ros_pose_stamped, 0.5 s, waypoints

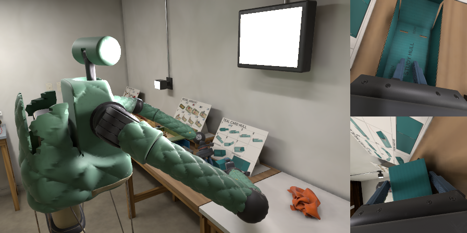R 800 -27 71, 49 83 -27, 1 -32 -95, 104. L 787 129 17, 1 -58 -82, -100 -2 0, 21. Base. Camera -207 -1162 832, 48 83 -27, 86 -51 -4
right_pose: {position: {x: 0.8002, y: -0.0271, z: 0.0706}, orientation: {x: -0.784, y: 0.144, z: -0.207, w: 0.567}}
right_gripper: {position: 0.1040}
left_pose: {position: {x: 0.7873, y: 0.1292, z: 0.0171}, orientation: {x: 0.679, y: -0.669, z: 0.217, w: 0.212}}
left_gripper: {position: 0.0214}
base: {forward: 0.0000, left: 0.0000, turn_left: 0.000}

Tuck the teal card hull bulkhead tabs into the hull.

right_pose: {position: {x: 0.8001, y: -0.0210, z: 0.0649}, orientation: {x: -0.833, y: 0.122, z: -0.219, w: 0.493}}
right_gripper: {position: 0.0980}
left_pose: {position: {x: 0.7859, y: 0.1285, z: 0.0086}, orientation: {x: 0.679, y: -0.669, z: 0.215, w: 0.211}}
base: {forward: 0.0000, left: -0.0001, turn_left: 0.000}
